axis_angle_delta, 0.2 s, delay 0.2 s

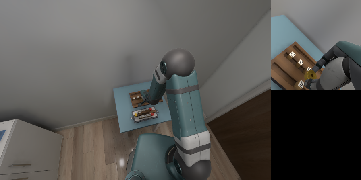R 452 237 112, 5 1 -100, 86 50 5, 9, tips 16 30 124, 15 65 125, 7 43 64. Base. Head 14 56. Camera 9 191 899, 54 14 -83, 25 -97 0

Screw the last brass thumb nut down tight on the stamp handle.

position: -4.6 -9.7 -1.1; rotation: -0.03 0.06 -1.00 8.9; gripper: 0.0; thumb: 0.1 1.2 -0.3; index: 0.2 -1.2 -0.3; middle: 0.0 0.1 -0.2
base: 0.0 0.0 0.0
